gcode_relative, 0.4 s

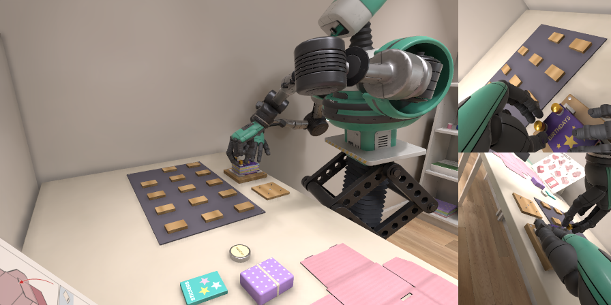R 338 -135 1, 10 27 -96, 32 91 28, 29, tips 55 104 74, 26 141 100, 4 154 102, -18 146 97, -40 124 84. L 426 -12 64, 2 -1 -100, -100 -9 -2, 19, tips 15 -30 124, 23 -64 125, 6 -65 126, -10 -40 66, -21 -39 60. Base. Camera 578 820 362, -13 -94 -31, -99 13 -1

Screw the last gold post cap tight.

T1 G91 G1 X0.0 Y0.0 Z0.0 A0.0 B0.0 C0.0 S13.1
T2 G91 G1 X0.7 Y-0.8 Z0.1 A0.0 B0.1 C48.7 S19.5
